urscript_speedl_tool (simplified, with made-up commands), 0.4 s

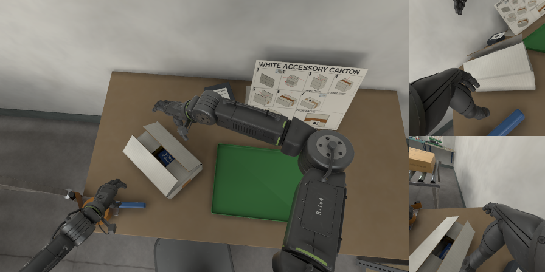R -114 739 286, -26 93 -27, -72 0 70, 81, tips 13 -31 89, 18 110 90, 4 111 91, -10 111 88, -26 105 70. L -296 892 84, 16 98 8, -15 10 -98, 46, tips 12 -9 105, 18 -68 104, 3 -69 106, -10 -68 102, -23 -70 92. Base. Camera 1066, 0 95 32, 100 0 0

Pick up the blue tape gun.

right: speedl(in_tool([0.000, 0.000, 0.000, 0.00, 0.00, 0.00]), a=5)
right: rq_move(0)
right: set_thumb([0.000, 0.000, 0.000])
right: set_index([0.000, 0.000, 0.000])
right: set_middle([0.000, 0.000, 0.000])
right: set_ring([0.000, 0.000, 0.000])
right: set_little([0.000, 0.000, 0.000])
left: speedl(in_tool([-0.017, 0.039, 0.047, -0.10, -0.01, -0.19]), a=5)
left: rq_move(112)
left: set_thumb([0.000, 0.000, 0.000])
left: set_index([0.000, 0.000, 0.002])
left: set_middle([0.000, 0.000, 0.000])
left: set_ring([0.000, 0.000, 0.000])
left: set_little([0.000, 0.000, 0.000])
set_base([0.000, 0.000, 0.000])
